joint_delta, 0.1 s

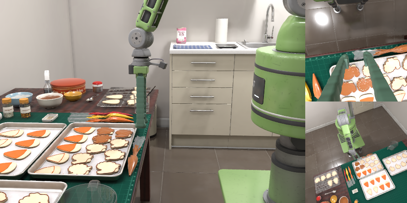R joints 8 56 100 14 24 -20, 623 -43 80, 0 10 -100, 0 100 10, 50. Torso joints 102. Camera 487 1159 517, 7 -96 -28, -100 -7 -1

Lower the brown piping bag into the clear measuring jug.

R499508497503496498500
